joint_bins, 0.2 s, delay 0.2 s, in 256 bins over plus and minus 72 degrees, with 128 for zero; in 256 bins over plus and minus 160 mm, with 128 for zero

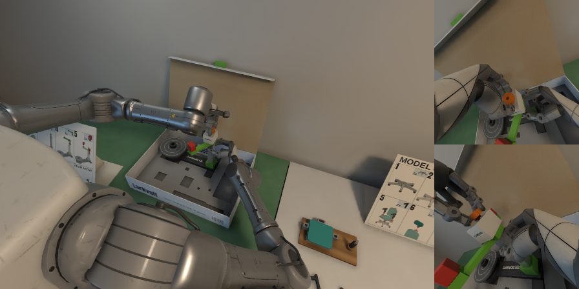R joints 20 39 -39 98 88 -13 35, 637 -95 971, 3 97 -24, 100 -3 1, 18, tips 16 34 134, 26 68 135, 8 68 135, -11 47 60. L joints 66 13 -68 96 29 -103 97, 635 -94 1075, 0 -1 -100, -97 -22 0, 29, tips 15 -29 134, 26 -73 135, 7 -74 135, -11 -43 71. Torso joints 873. Base. Camera 19 -368 1678, 65 26 -72, 39 -92 2

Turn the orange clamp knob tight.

128 128 128 128 128 128 128 9 128 128 128 128 128 128 128 128 128 128 128 128 128 138 126 135 133 149 106 27 127 129 128 128 128 128 128 128 128 128 128 127 128 128 128 128
